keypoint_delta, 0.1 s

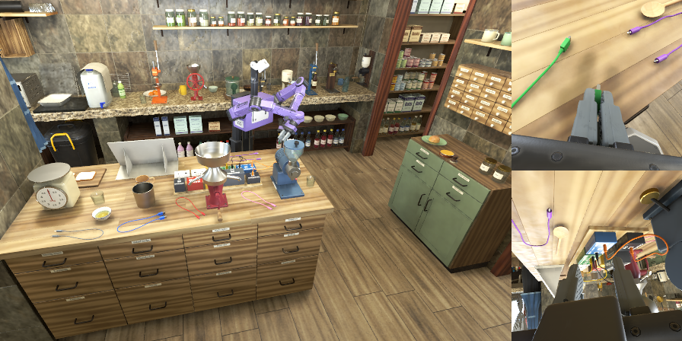R 210 939 1958, -60 66 -45, 61 2 -79, 38. L 214 1042 2126, -36 67 -66, -88 0 48, 8. Base. Camera 1128, 1 53 85, 100 -1 0

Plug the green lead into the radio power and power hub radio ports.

R505575504499501502497500501 L500500499507500497493500505 B500500500
